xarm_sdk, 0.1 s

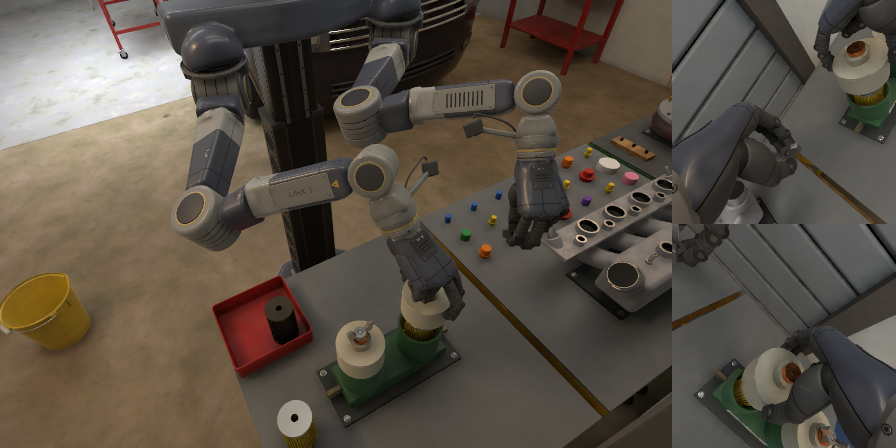R 600 -57 1054, 0 0 -100, 97 24 0, 76, tips 15 2 124, 24 93 125, 6 94 125, -10 43 56, -22 42 51. L 598 132 1088, 0 0 -100, -88 47 0, 12, tips 15 -32 124, 24 -58 125, 6 -59 125, -10 -43 56, -22 -42 50. Base. Camera 880 -346 1622, -63 29 -72, 47 88 -6
right.set_servo_cartesian([599.9, -57.0, 1053.9, -179.8, -0.2, 104.1])
right.set_gripper_position(675)
right.move_thumb(14.8, 2.3, 124.3)
right.move_index(23.9, 93.2, 125.4)
right.move_middle(6.1, 93.9, 125.2)
right.move_ring(-10.1, 42.6, 55.9)
right.move_little(-21.9, 41.7, 50.8)
left.set_servo_cartesian([598.3, 131.6, 1088.5, 180.0, 0.0, -118.1])
left.set_gripper_position(106)
left.move_thumb(14.5, -31.8, 124.2)
left.move_index(23.7, -58.1, 125.1)
left.move_middle(6.0, -59.4, 125.3)
left.move_ring(-10.2, -43.2, 55.9)
left.move_little(-21.9, -41.9, 50.4)
base.move(0.0, 0.0, 0.0)

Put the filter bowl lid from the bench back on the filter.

right.set_servo_cartesian([600.2, -57.6, 1044.1, -180.0, -0.1, 104.1])
right.set_gripper_position(542)
right.move_thumb(16.1, 28.5, 123.0)
right.move_index(22.8, 80.8, 126.0)
right.move_middle(5.6, 82.3, 124.2)
right.move_ring(-10.6, 42.1, 56.5)
right.move_little(-21.5, 41.7, 50.7)
left.set_servo_cartesian([598.0, 131.6, 1088.5, 179.9, 0.0, -118.1])
left.set_gripper_position(0)
left.move_thumb(15.8, -42.7, 121.2)
left.move_index(22.8, -54.2, 123.7)
left.move_middle(5.5, -53.3, 122.6)
left.move_ring(-10.5, -42.6, 55.7)
left.move_little(-21.2, -41.0, 50.9)
base.move(-0.1, -0.1, 0.0)
